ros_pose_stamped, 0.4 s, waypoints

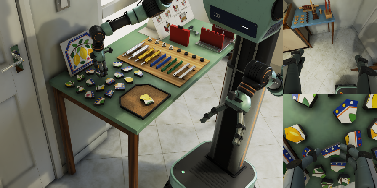R 372 -602 41, 0 0 -100, 15 99 0, 46, tips 0 -31 145, 12 32 146, -12 31 147. L 471 248 299, 71 1 -70, -6 -100 -8, 126, tips 0 75 145, 12 -74 147, -12 -74 147. Base. Camera 1242 687 1130, -53 -57 -63, -75 67 2
right_pose: {position: {x: 0.3715, y: -0.6020, z: 0.0406}, orientation: {x: -0.075, y: -0.997, z: 0.001, w: 0.001}}
right_gripper: {position: 0.0456}
right_thumb: {thumb_x: 0.0000, thumb_y: -0.0315, thumb_z: 0.1453}
right_index: {index_x: 0.0115, index_y: 0.0316, index_z: 0.1464}
right_middle: {middle_x: -0.0115, middle_y: 0.0308, middle_z: 0.1466}
left_pose: {position: {x: 0.4709, y: 0.2483, z: 0.2986}, orientation: {x: -0.921, y: 0.044, z: -0.385, w: 0.023}}
left_gripper: {position: 0.1261}
left_thumb: {thumb_x: 0.0000, thumb_y: 0.0751, thumb_z: 0.1454}
left_index: {index_x: 0.0115, index_y: -0.0741, index_z: 0.1465}
left_middle: {middle_x: -0.0115, middle_y: -0.0741, middle_z: 0.1465}
base: {forward: 0.0000, left: 0.0000, turn_left: 0.000}

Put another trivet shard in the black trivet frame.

right_pose: {position: {x: 0.3618, y: -0.5226, z: 0.0619}, orientation: {x: -0.246, y: -0.969, z: -0.001, w: -0.001}}
right_gripper: {position: 0.0310}
right_thumb: {thumb_x: 0.0000, thumb_y: -0.0201, thumb_z: 0.1429}
right_index: {index_x: 0.0115, index_y: 0.0226, index_z: 0.1444}
right_middle: {middle_x: -0.0115, middle_y: 0.0222, middle_z: 0.1451}
left_pose: {position: {x: 0.4703, y: 0.2484, z: 0.2987}, orientation: {x: -0.921, y: 0.044, z: -0.386, w: 0.022}}
